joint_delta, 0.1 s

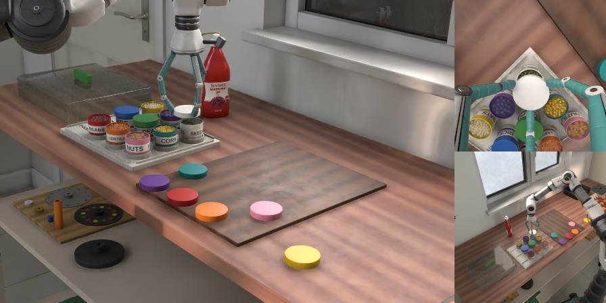R joints -28 124 -10 90 -53 54 36, 450 -523 1031, -1 0 -100, -74 67 0, 61, tips 0 -36 199, 33 19 200, -32 19 200. Torso joints 459. Base. Camera -1261 -307 1603, 91 -17 -37, -18 -98 2

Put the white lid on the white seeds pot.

R421491549413557566431485t500508499i489493497m511494498 B500500500
